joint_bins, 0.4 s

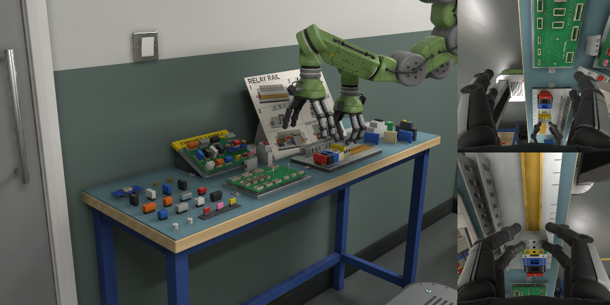R joints -62 22 20 57 139 121 21, 319 257 73, 0 2 -100, -100 1 0, 39, tips 18 -28 147, 18 27 147, -18 21 146, -18 -23 146. L joints 58 -24 72 65 120 148 -121, 278 517 164, 0 0 -100, 100 -4 0, 126, tips 18 74 147, 18 -74 147, -18 -74 147, -18 74 147. Torso joints 832. Base. Camera -640 1706 545, 69 -66 -29, -69 -72 -1

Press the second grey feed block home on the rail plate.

128 122 140 134 117 146 117 101 128 127 128 128 128 128 128 129 126 128 129 127 128 125 129 131 128 128 128 255 128 128 128 128 128 128 128 128 128 128 128 128 129 128 128 128
